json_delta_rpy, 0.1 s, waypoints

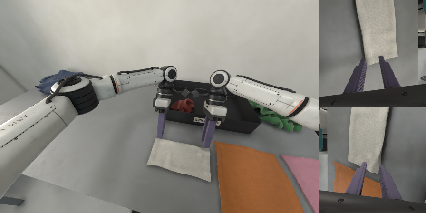R 401 -163 57, -48 6 -87, 87 -10 -48, 32. L 424 32 57, -48 5 -87, -87 11 49, 32. Base. Head 6 43. Camera 152 8 476, 73 7 -68, 10 -100 0

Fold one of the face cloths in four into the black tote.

{"right": {"position": {"x": 2.7, "y": -0.3, "z": 5.2}, "rotation": {"roll": 0.0, "pitch": -0.1, "yaw": 0.0}, "grip": 0.27}, "left": {"position": {"x": 2.8, "y": 0.5, "z": 4.9}, "grip": 0.27}, "head": {"pan": 1.0, "tilt": -0.4}}
